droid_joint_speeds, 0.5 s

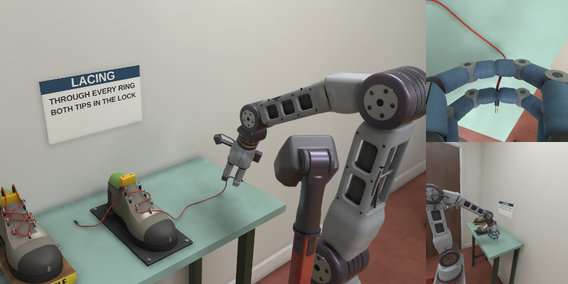R joints -6 -15 133 0 38 52, 697 36 78, 40 4 -92, 64 -73 25, 0, tips 18 -6 130, 18 3 131, -18 7 130, -18 -7 130. Torso joints 174. Base. Camera -189 696 697, 76 -51 -41, -55 -84 2

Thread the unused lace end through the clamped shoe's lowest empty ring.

[-0.27, -0.18, 0.16, -0.19, -0.32, -0.88, 1.00, 0.000, 0.000, 0.000, 0.000, 0.000, 0.000, 0.000, 0.000, 0.000, 0.000, 0.000, 0.000, 0.000, 0.000, 0.000, 0.000]
